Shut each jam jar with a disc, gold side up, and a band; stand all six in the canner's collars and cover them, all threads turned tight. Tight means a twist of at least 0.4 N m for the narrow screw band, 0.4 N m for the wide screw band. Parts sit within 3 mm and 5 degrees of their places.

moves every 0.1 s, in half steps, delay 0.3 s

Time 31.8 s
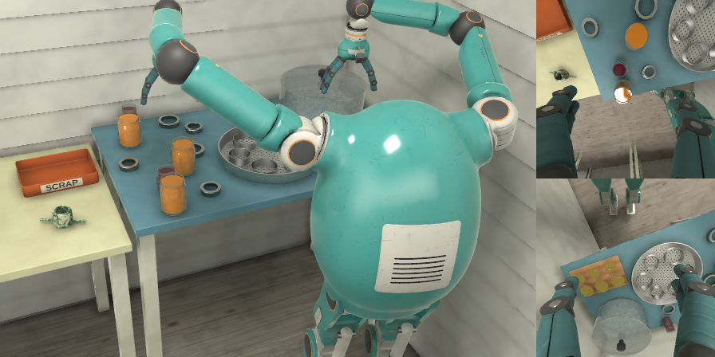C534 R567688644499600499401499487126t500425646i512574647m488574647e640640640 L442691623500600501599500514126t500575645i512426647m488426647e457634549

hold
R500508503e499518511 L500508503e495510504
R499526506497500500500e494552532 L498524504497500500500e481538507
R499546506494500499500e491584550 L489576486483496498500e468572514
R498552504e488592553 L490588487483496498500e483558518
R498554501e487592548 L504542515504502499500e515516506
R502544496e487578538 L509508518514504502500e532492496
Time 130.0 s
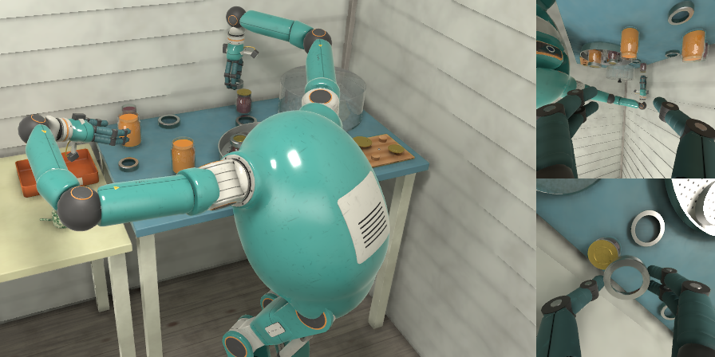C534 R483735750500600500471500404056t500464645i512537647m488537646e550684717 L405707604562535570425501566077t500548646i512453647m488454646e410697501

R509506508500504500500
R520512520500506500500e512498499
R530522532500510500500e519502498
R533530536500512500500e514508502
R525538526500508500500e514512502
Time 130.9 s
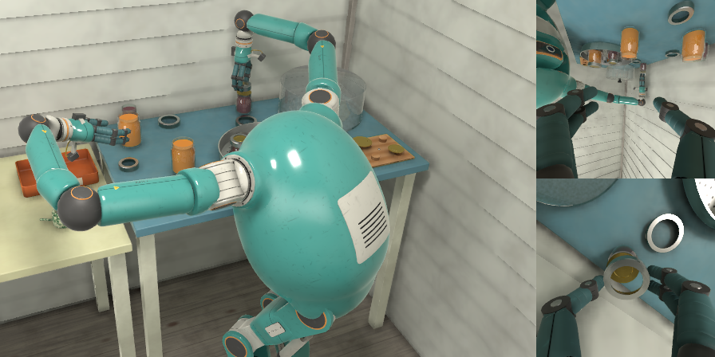C534 R491743758500600500464500407056t500464645i512537647m488537646e553686717 L405707604562535570425501566077t500548646i512453647m488454646e410697501

R500510500
hold
hold
hold
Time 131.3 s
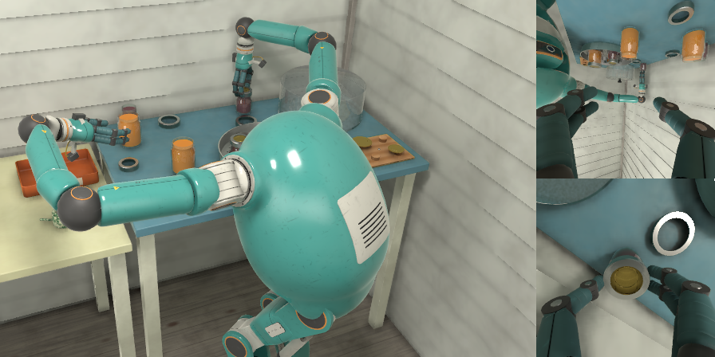C534 R491748758500600500463500407056t500464645i512537647m488536646e554687717 L405707604562535570425501566077t500548646i512453647m488454646e410697501

R500508500500506500500t500523494i500482497m500482497
R500512500500516500500t500535488i500472493m500473493
R500514500500528500500t500536487i500471493m500472493
R500516500499540498500t500536487m500471493
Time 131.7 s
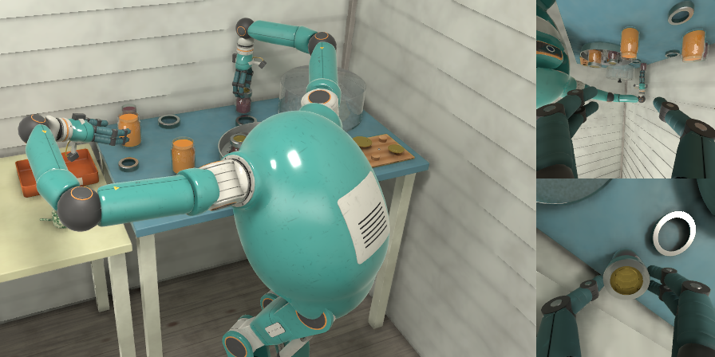C534 R491748758500600500461500408055t500464645i512537647m488536646e554687717 L405707604562535570425501566077t500548646i512453647m488454646e410697501

R500516500499564498500i500471493
R502516499499586498500
R502516499499596498500
R502516499499598498500e499494498
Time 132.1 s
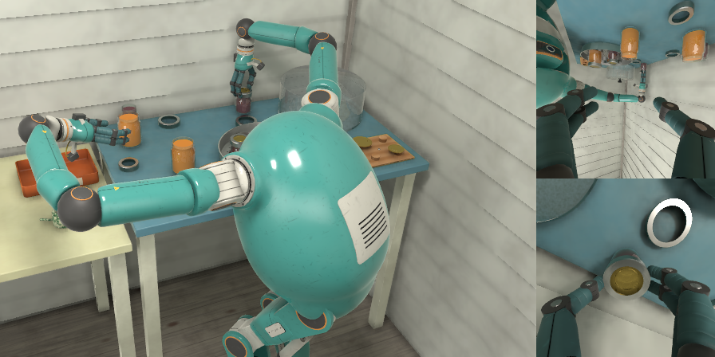C534 R491748758500600500434500425054t500465645i512536646m488536646e554687717 L405707604562535570425501566077t500548646i512453647m488454646e410697501

R502516499499596498500
R500516500499590498500
R500516500497574500500
R500516500500554500500
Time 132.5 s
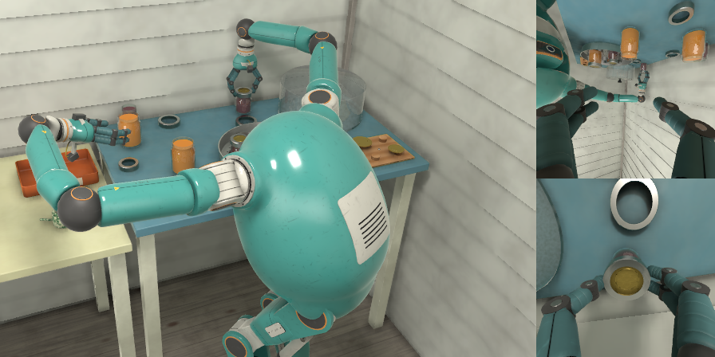C534 R491748758500600501401500487054t500465645i512536646m488536646e554686717 L405707604562534570425501566077t500548646i512453647m488454646e410698501

R500516500500530500500
hold
hold
R500498500
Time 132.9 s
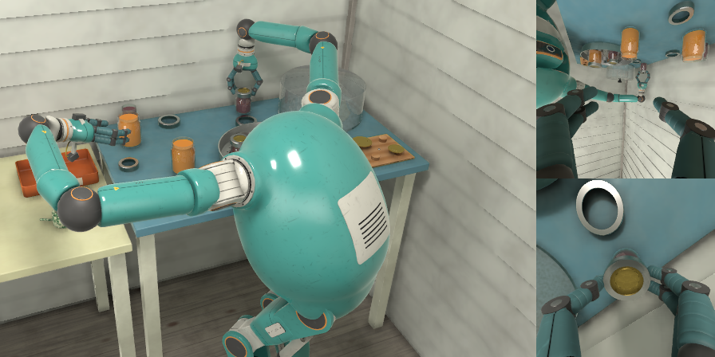C534 R492748758499600501404499528054t500465645i512536646m488536646e554686717 L405707604562534570425501566077t500548646i512453647m488454646e410697501

R498478497499492498500
R489452476500464500500
R480434447500434500500
R469436420500412500500e502476493
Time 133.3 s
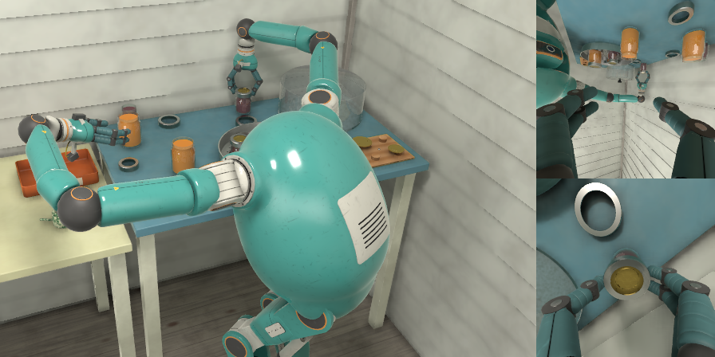C534 R491747758500600500403500526054t500465645i512537646m488536646e554686717 L405707604562535570425501566077t500548646i512453647m488454646e410698501

R461446404500400500500e495476494
R456456395500394500500e489482496
R457462389500392500500e480486497
R456464387500392500500e469482496
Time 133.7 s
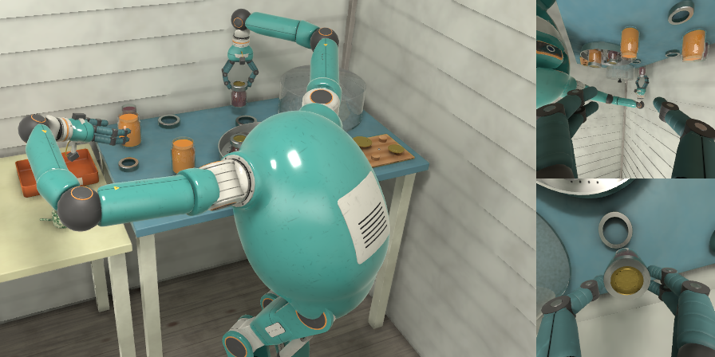C534 R485734742500600500406500465054t500465645i512537646m488536646e555681716 L405707604562535570425501566077t500548646i512453647m488454646e410697501

R454468389500394497500
R454468389499394498500
R456468390499392498500 L501500502
R456466390500392500500e439484489 L513504513
